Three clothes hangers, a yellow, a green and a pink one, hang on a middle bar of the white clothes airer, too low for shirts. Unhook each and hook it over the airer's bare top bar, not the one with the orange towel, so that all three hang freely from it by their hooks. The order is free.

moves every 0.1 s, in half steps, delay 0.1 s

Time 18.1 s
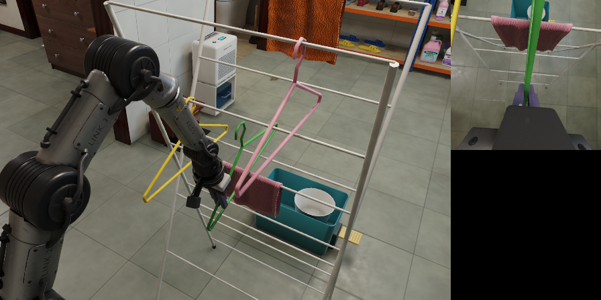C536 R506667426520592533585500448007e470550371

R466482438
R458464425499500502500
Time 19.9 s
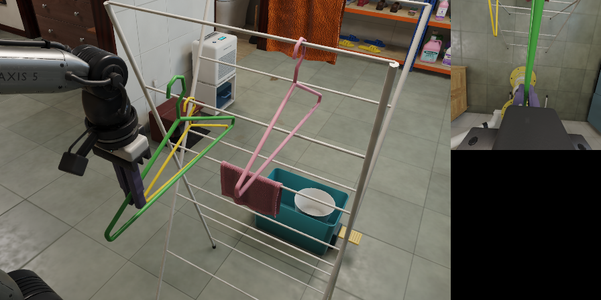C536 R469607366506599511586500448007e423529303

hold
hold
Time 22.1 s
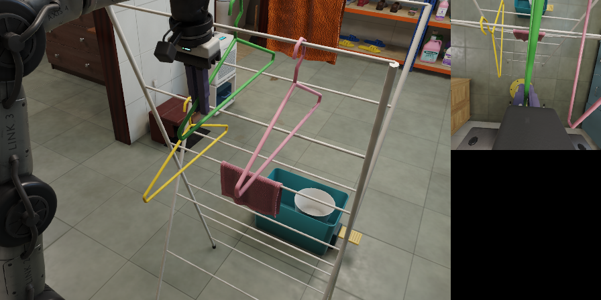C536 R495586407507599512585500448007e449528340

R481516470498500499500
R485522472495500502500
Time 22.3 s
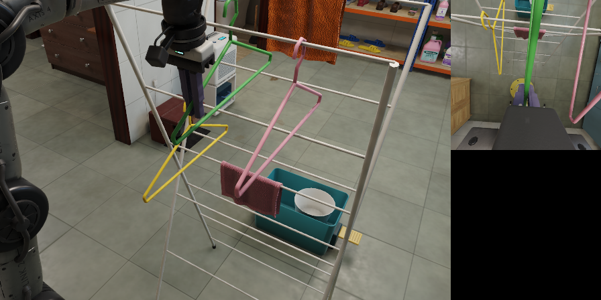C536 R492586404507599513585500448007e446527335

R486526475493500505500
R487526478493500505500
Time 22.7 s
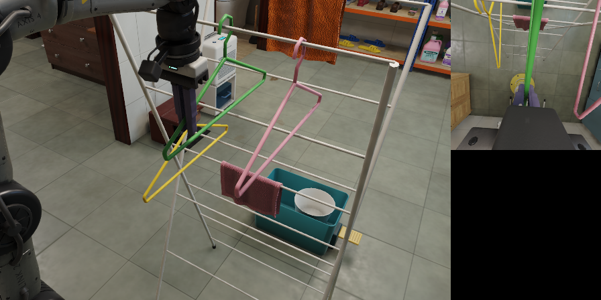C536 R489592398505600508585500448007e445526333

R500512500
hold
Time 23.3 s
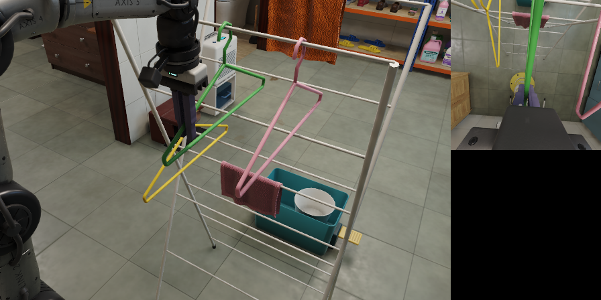C536 R489594398504600507585500448007e445527333

hold
R500500500500500500538
hold
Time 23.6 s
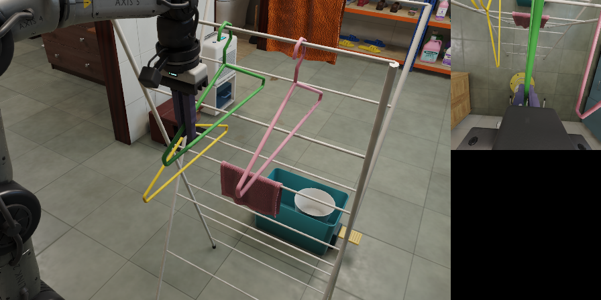C536 R489594398504600507585500448007e445527333

hold
hold
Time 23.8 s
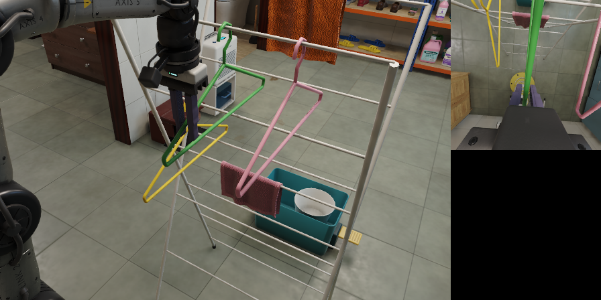C536 R489594398504600507585500448017e445527333

hold
hold
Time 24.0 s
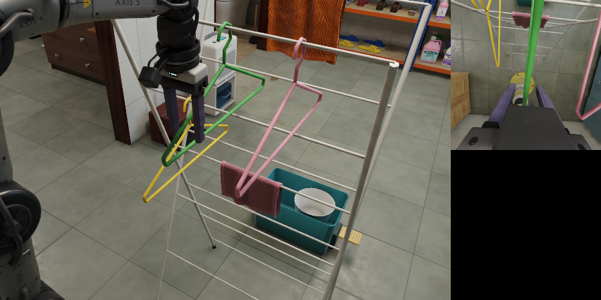C536 R489594398504600507585500448045e445527333

R500490500
R499468497
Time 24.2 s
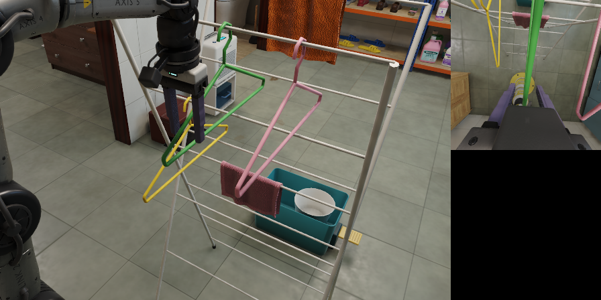C536 R489594398504600507585500448045e445527333

R492448494
R478436486
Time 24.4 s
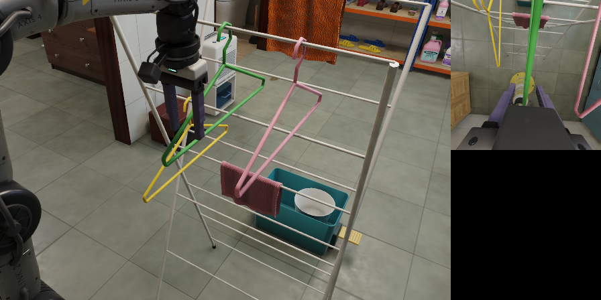C536 R488593398504600507585500448045e445526333

R461444493
R446472513
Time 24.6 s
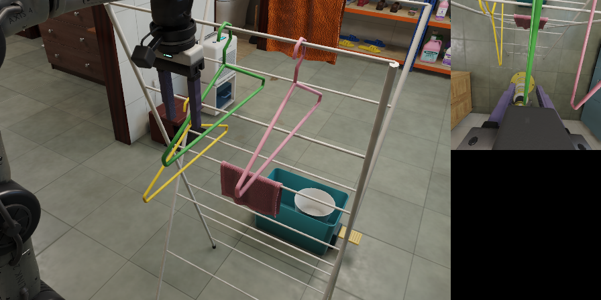C536 R486584396505600507585500448045e443526331

R439508532
R441542546
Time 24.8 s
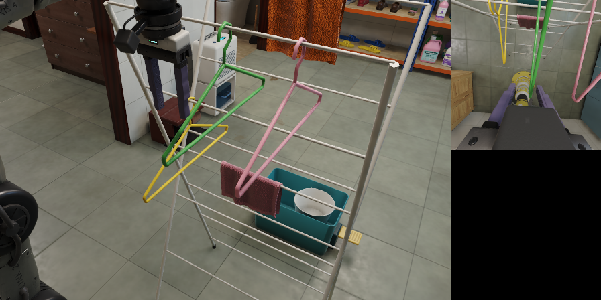C536 R481581397505600507585500448045e442526330

R450566555
R462580557
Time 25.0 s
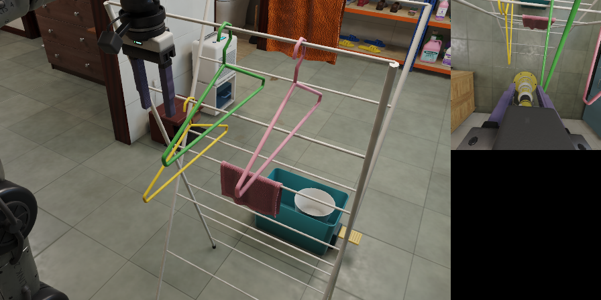C536 R475583401505600507585500448045e441526331

R473588553502500501500
R481592551
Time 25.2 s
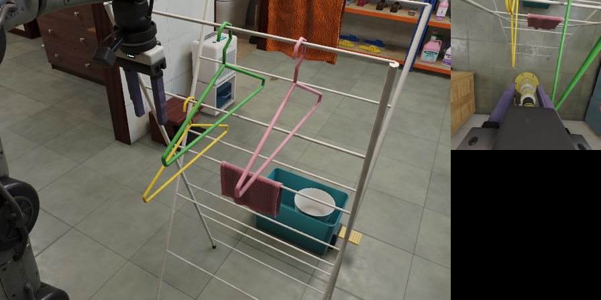C536 R470593408505600507585499448045e442527336

R487592552
R492592552
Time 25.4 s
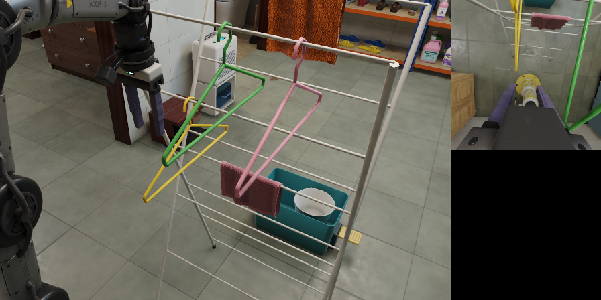C536 R467604414505600507585500448045e443528341

R494592551
R496592552
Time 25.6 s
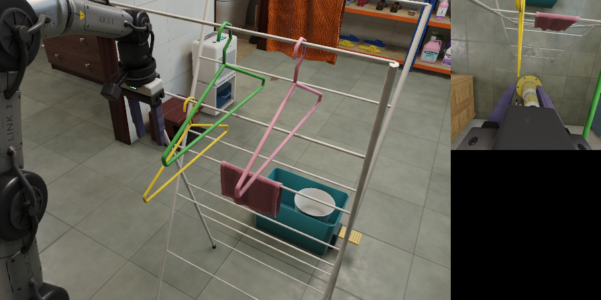C536 R467611419505600507585500448045e445530348

R498588553
R502580548
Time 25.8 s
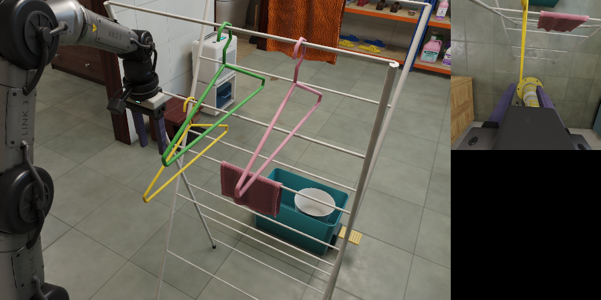C536 R466624426505600507585500448045e446533356

R503558538
R500528518
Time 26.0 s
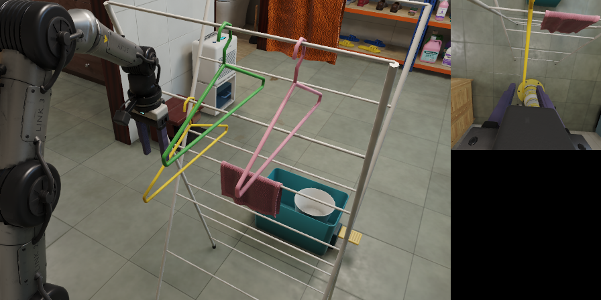C536 R466633431504600507585500448045e448537364

hold
hold
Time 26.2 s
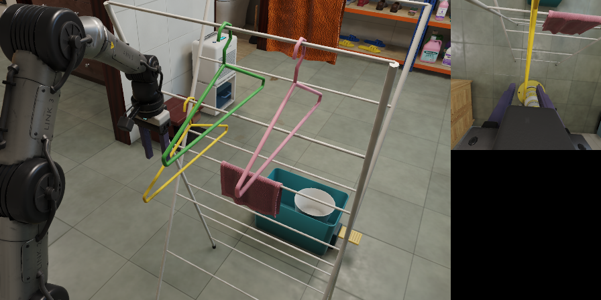C536 R466637433504600507585500448045e449539367

hold
hold
R503530504
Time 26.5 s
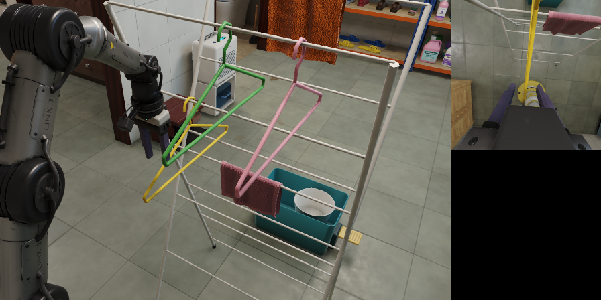C536 R466637433504600507585500448045e448538367

R504558505
R503564504
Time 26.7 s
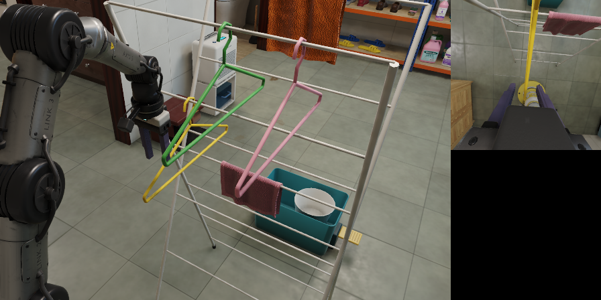C536 R466639434504600508585500448045e449539368

R503552504
R503540504
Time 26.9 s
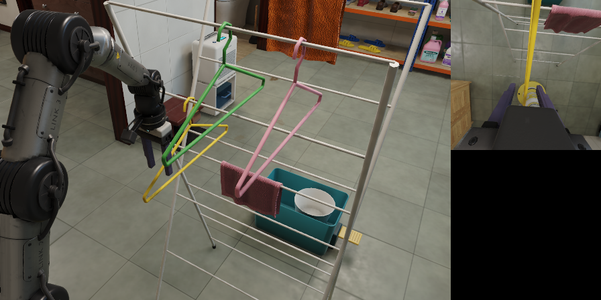C536 R467646434504600507585500448045e450542372

R502530501
R502514501
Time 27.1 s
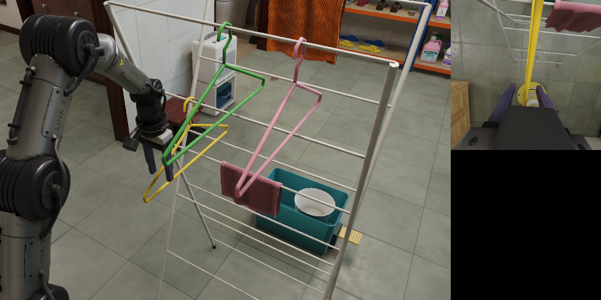C536 R467651435504600507585500448045e450544374

R500504500
hold
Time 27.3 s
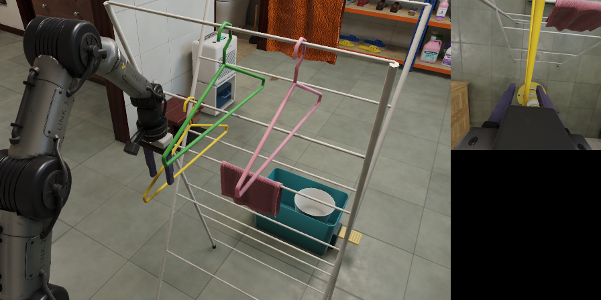C536 R467653435504600507585500448045e451544375

hold
R500500500500500500460
R500500500500500500460
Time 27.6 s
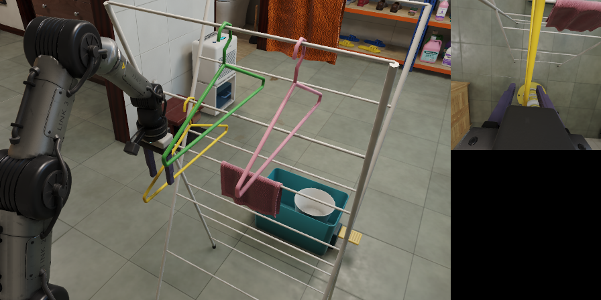C536 R467653435504600508585500448045e451544375

R500500500500500500460
hold
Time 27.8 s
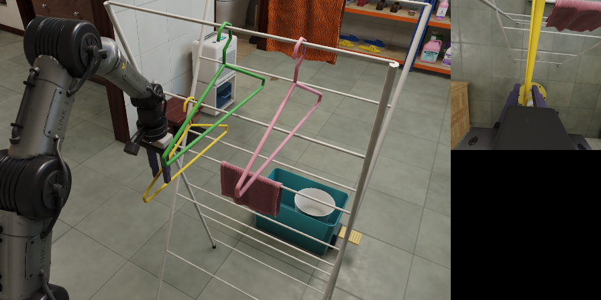C536 R467653435504600508585500448018e451544375

hold
hold
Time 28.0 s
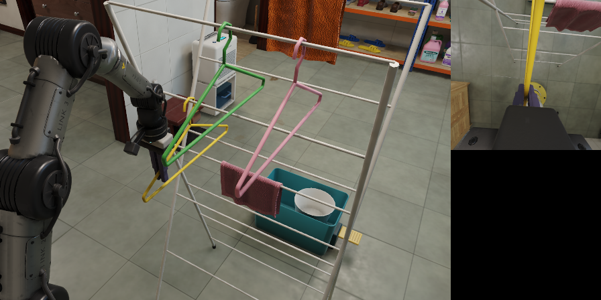C536 R467653435504600508585500448007e451544375

R500496500
R500488500
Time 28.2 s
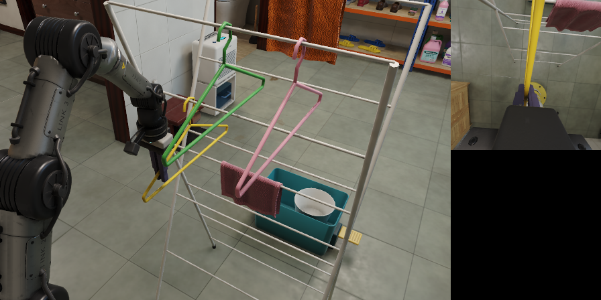C536 R467653435504600507585500448007e451544375

R504478506503500499500
R512472517507500495500
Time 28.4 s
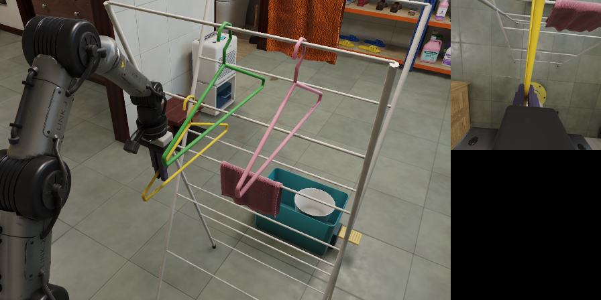C536 R467652435504600507585500448007e451544374

R518472527510500494500
R519474532510500494500
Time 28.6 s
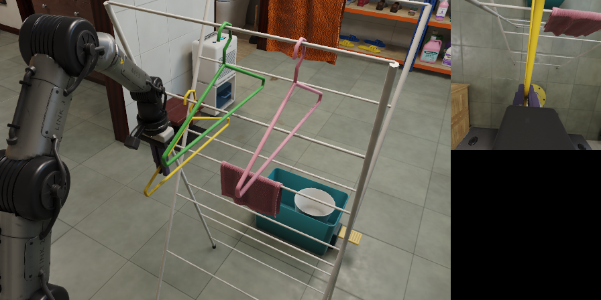C536 R469648437507599511585500448007e450543373

R521482538507500495500
R524494541
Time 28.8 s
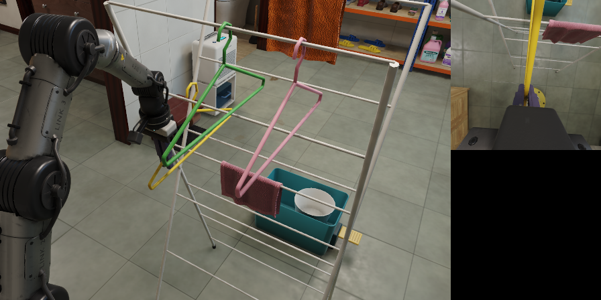C536 R471645441509599514585500448007e450543373

R525514540503500499500
R521540533505500498500
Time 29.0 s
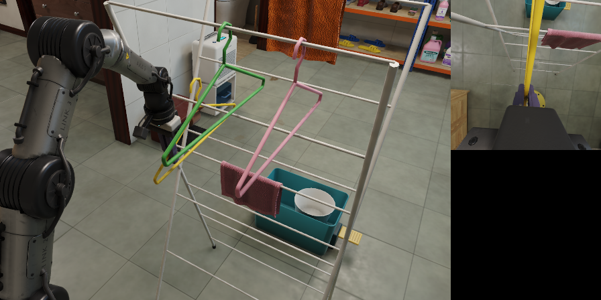C536 R474645445509599515585500448007e452545375

R514560525507500495500
R507568513511500492500
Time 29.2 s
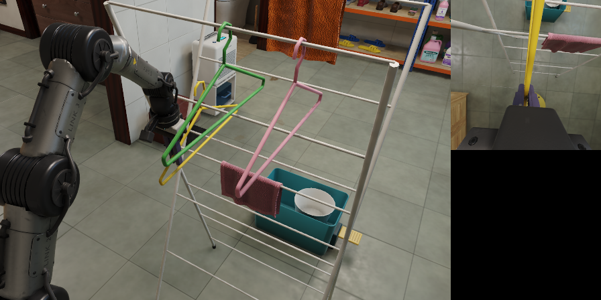C536 R476651449510598517585500448007e453548379

R500566500515500492500
R497554492516500490500e497504510
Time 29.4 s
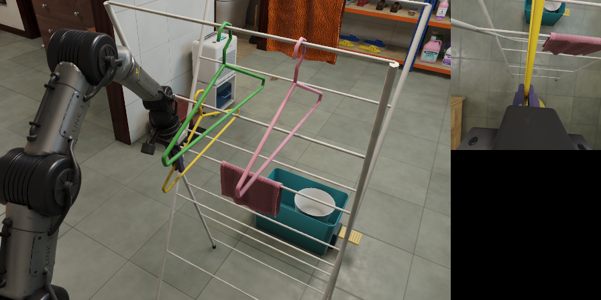C536 R476658450513597521585500448007e454551382

R494540486516500490500
R489530481516500490500
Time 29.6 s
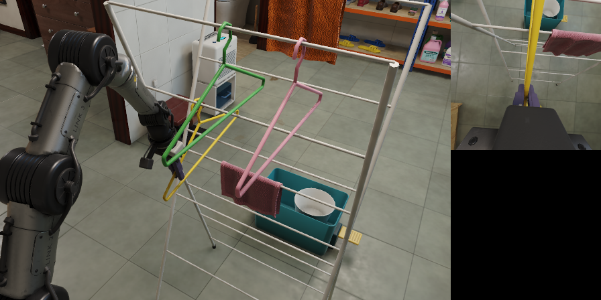C536 R476663449516595525585500448007e453551383

R482520473513500493500
R474508462509500496500
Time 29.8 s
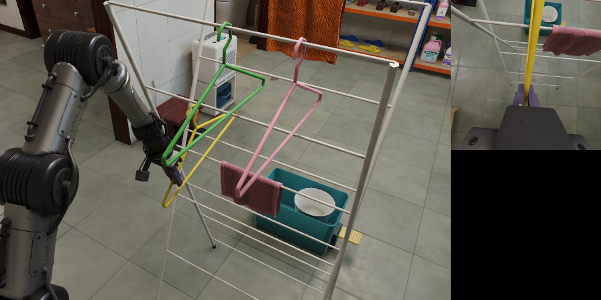C536 R475667446520593532585500448007e452551383

R466490447
R458470432500500500500
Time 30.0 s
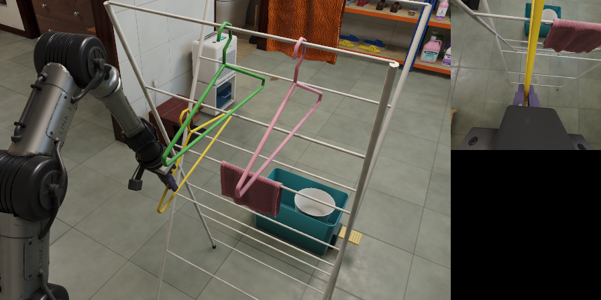C536 R472668443521591534586500448007e450551380

R455454421494500504500
R453444420490500506500
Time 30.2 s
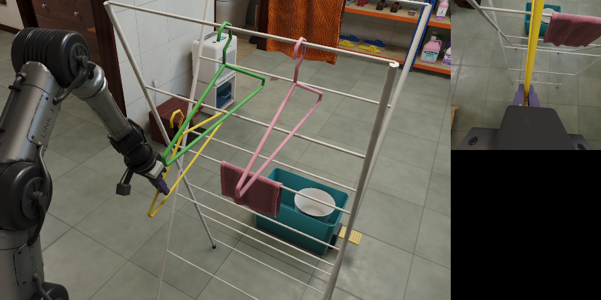C536 R468664436521591535586500448007e447547373

R454440423485500508500
R456436424482502509500
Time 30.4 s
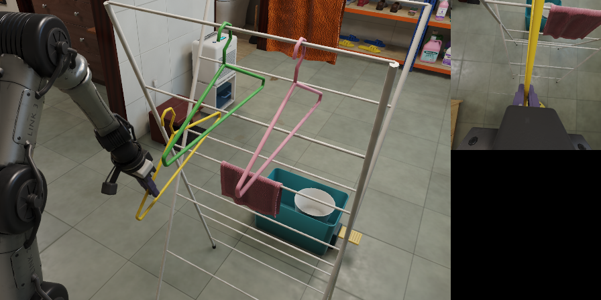C536 R461656425519593531585500448007e444540365

R455434425483500512500
R454430427483500512500
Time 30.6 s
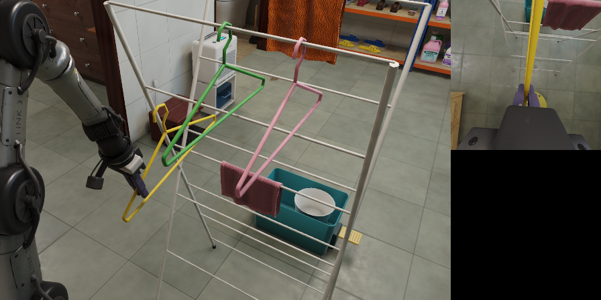C536 R456649417516596525585500447007e442534358

R455426430481500511500
R457424431483500512500
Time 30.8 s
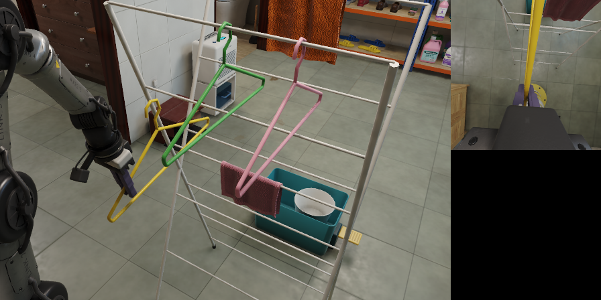C536 R452642409512597519585500448007e440530348

R458422434486500511500
R459420434487500507500
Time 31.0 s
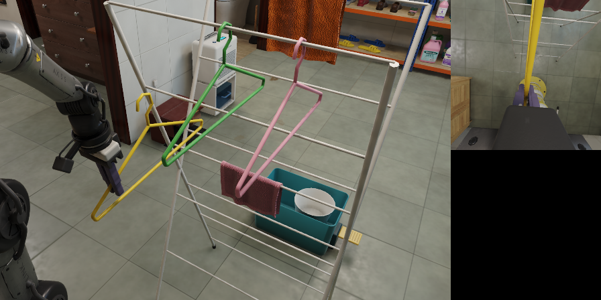C536 R447633401508599513585500447007e439527338

R462418438490498506500
R464414443
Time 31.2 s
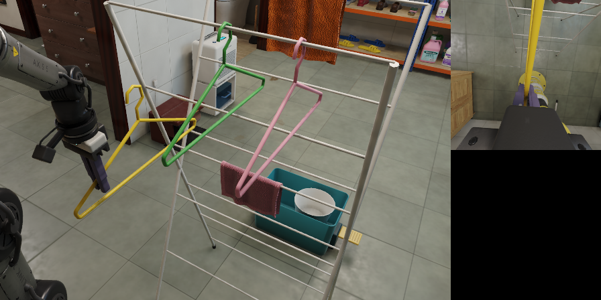C536 R443625394506599509585500448007e438526328

R469416455500500500500
R481422472505500496500
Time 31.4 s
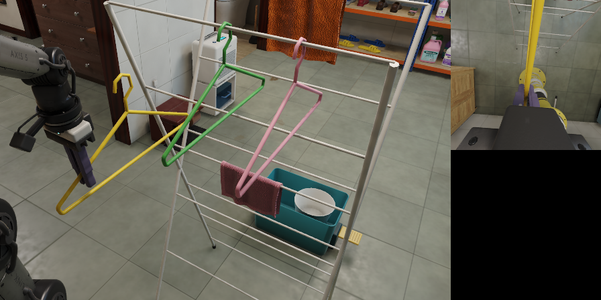C536 R439615388505599509585500448007e438526317

R489444486506500496500
R496474494
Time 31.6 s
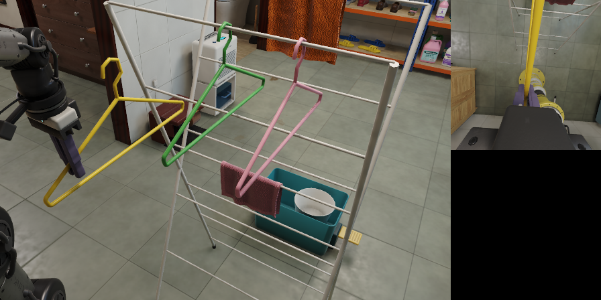C536 R438607386507599511585500448007e439527310

hold
hold
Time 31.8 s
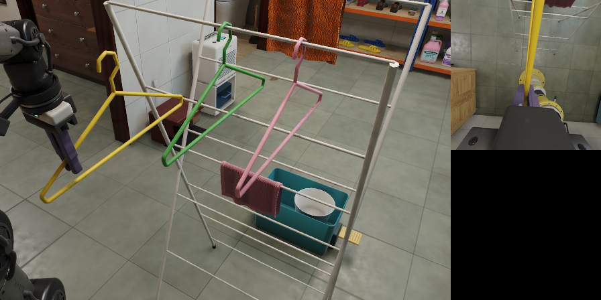C536 R437606385507599512585500448007e439527307

hold
hold
R514494525504500497500
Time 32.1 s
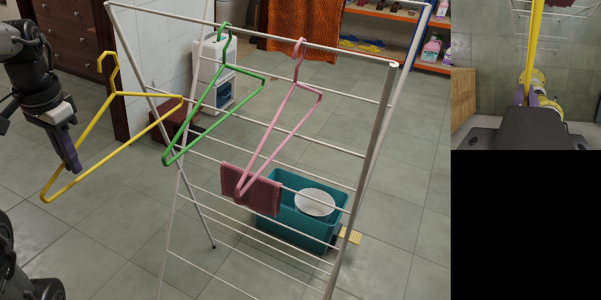C536 R437606385507599512585500448007e439527307

R528490550510500494500
R541494570513500493500
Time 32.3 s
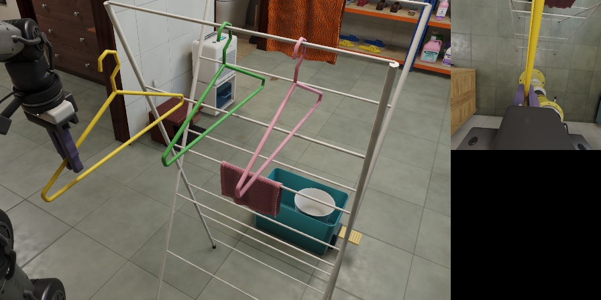C536 R438605388508599513585500448007e439527309

R551502584515500492500
R557510592516500490500
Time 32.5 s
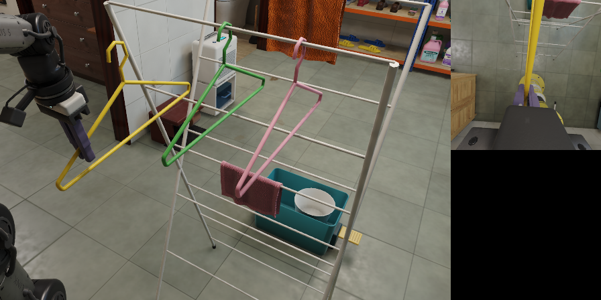C536 R443604395510598517585500448007e438526313

R556514593516500490500
R553516590513500491500
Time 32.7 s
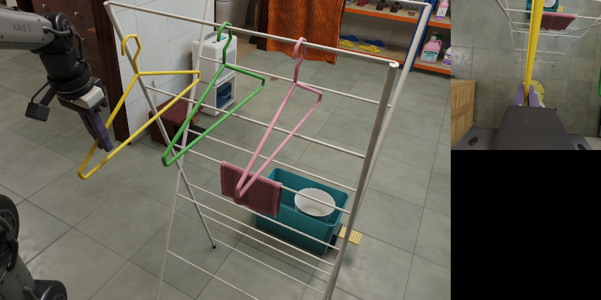C536 R449606405513597522585500448007e438526320

R550514582511500492500
R542506568
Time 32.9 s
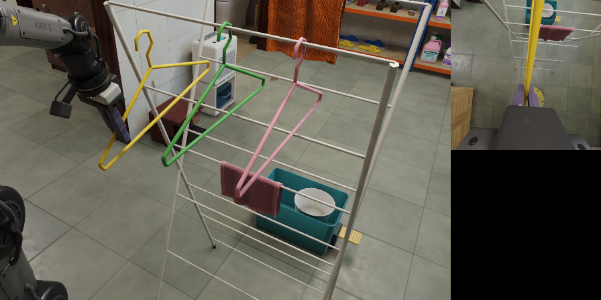C536 R453607412516595526585500448007e438526329

R530500551500500500500
R520488535493500505500
